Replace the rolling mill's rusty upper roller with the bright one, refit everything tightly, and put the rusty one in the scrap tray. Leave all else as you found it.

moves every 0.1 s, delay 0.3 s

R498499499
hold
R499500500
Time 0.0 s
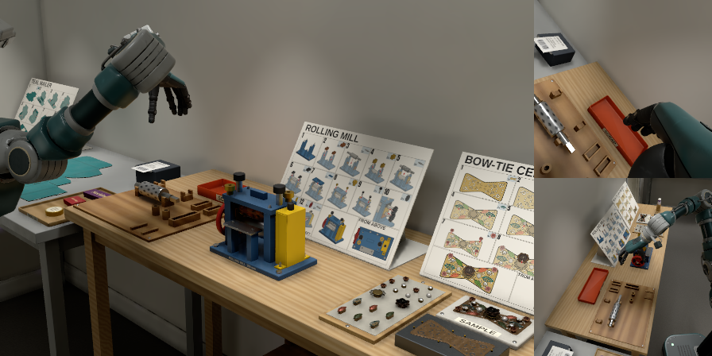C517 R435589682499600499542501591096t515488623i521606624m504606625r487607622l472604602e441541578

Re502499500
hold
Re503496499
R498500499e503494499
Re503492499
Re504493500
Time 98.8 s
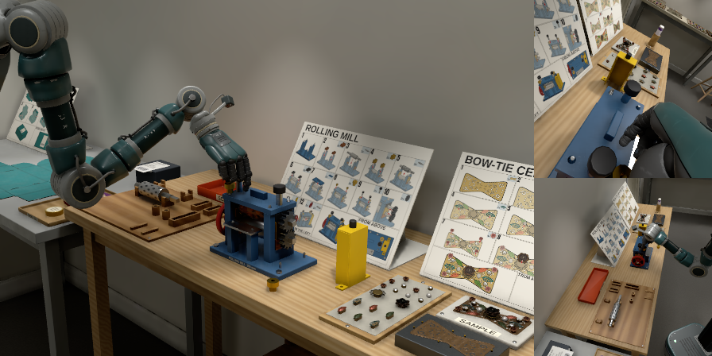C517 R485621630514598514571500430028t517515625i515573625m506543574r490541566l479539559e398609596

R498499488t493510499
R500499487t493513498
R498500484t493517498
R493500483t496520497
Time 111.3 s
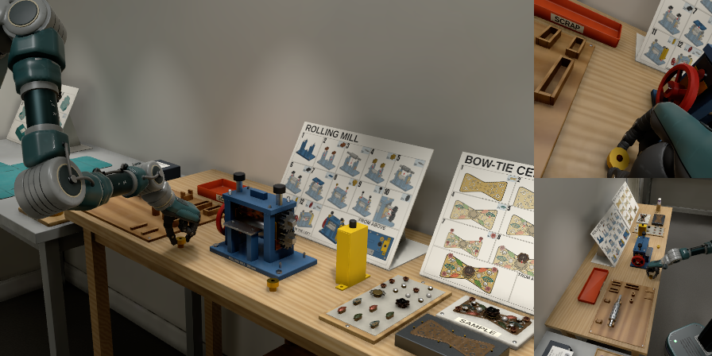C517 R448659635489598517586501550010t515530624i515564625m507545563r490543556l478541551e403593539

Rt502519494i503483494
Rt501509498i501492498
Rt500499500i499500500
Ri500501500
Rt500499500i500501500
Rt500499500i500502500
Rt500497500i500503500
Rt500492500i500507500m500499504r500498503l501498502
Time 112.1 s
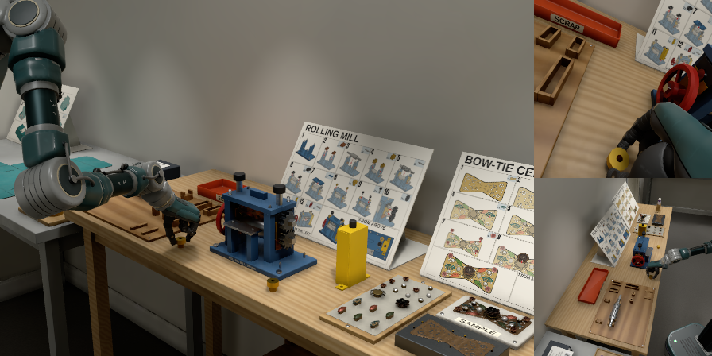C517 R448659635489598517586501550013t515527625i515566625m507545563r490543556l478541551e403593539

Rt500494500m500500506r500498506l500498505
Rm500500506r500498506l500498505
Rm500500506r500500502
Rm500499505r500500502l501500502
Rr500500502l501500502
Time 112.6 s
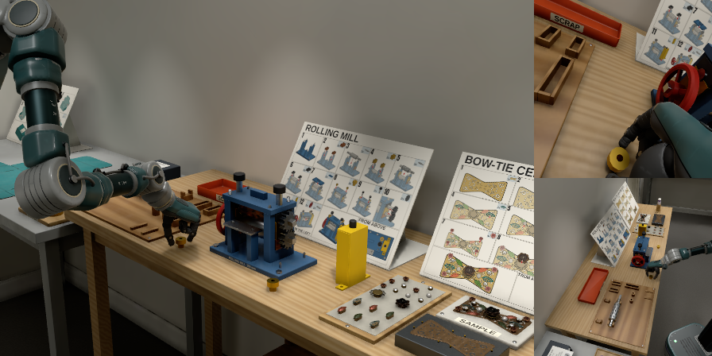C517 R448659635489598517586501550022t515521625i515572625m507544567r490541559l479540553e403593539

R499494500
R499486500r500500502l500500502
R499480501r500500502
R499478501
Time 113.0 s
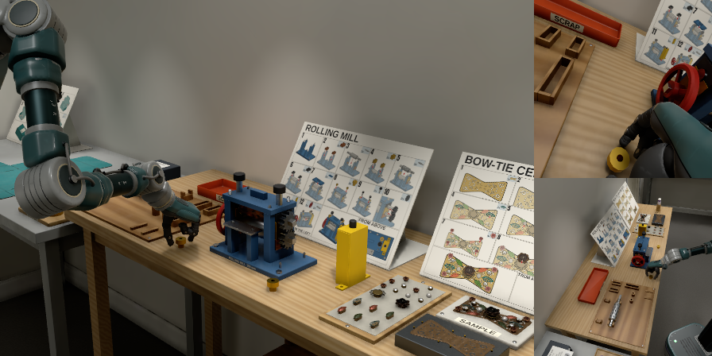C517 R448659635489598517586501550023t515520624i515573625m507543573r490540563l479539557e403593539

R499484501
R499493500
hold
hold
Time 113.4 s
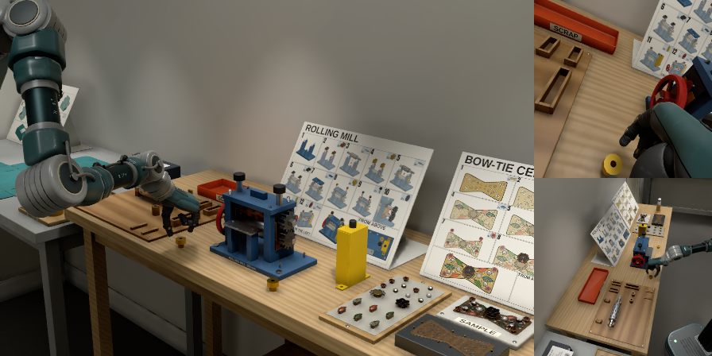C517 R448652635489598517586501550023t515520624i515573625m507543574r490540566l479539559e404592537

hold
hold
R499500501
hold
R499500501
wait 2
Rm500500501
Rt500496501i501506501m499500506
Rt500486502i502516502m499504523
Rt500475500i505524500m498527543
Rt501474497i506524497m499550541
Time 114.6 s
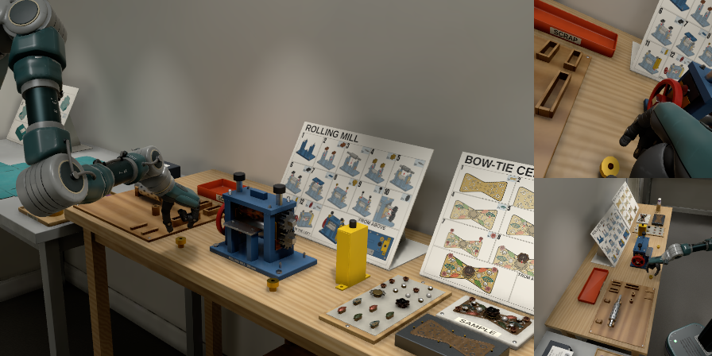C517 R448650635489598517586501550023t515520625i515574625m507543574r490540566l479539559e405591537

Rt501482497i506516497m500551524
Rm502537507
Rm502518501
hold
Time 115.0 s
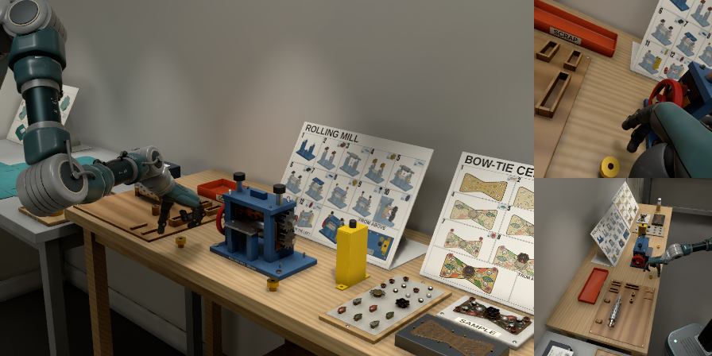C517 R448650635489598517586501550082t515494624i521602625m504580623r490540566l479539559e405591537

R499497501t500503501i500497501m501496500
R499488501500499499500t500508501i500491501m500489499
R499476500499499499500t500511501i500489501m500489500
R499463500499498499500t500513500i501488500m500489500
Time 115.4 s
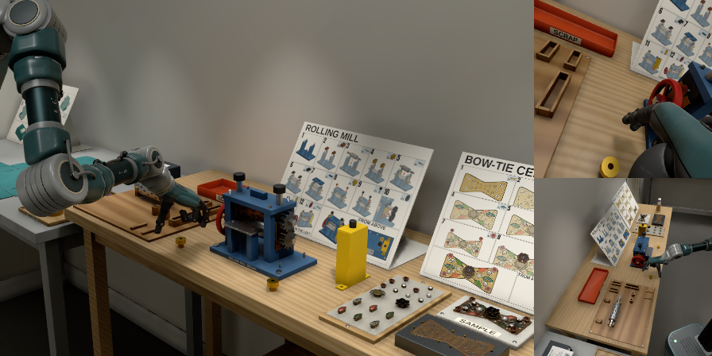C517 R448650635489598517586501550096t515488623i523606624m506606626r490540566l479539559e405591537

R499452501499497498500t499511500i501489500m500488500e521487493
R499446501498497498500t499512500i500488500m500488500e525486495
R500445500498497498500t500513500i500488500m500488500e526486498
R507447499498497497500t500512500i500488500m500488500e530484499
